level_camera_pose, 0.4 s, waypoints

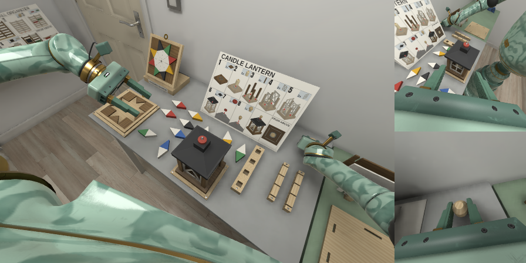R 515 614 393, 50 53 68, 81 -1 -58, 30. L -165 337 345, 78 58 -23, -29 1 -96, 66. Base. Head 21 54. Camera 1446, 0 81 59, 100 0 0
R629654348550553568581499442030 L459584336578558477471501404066 B500500500 E500500

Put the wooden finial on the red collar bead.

R603631339529554579594500466000
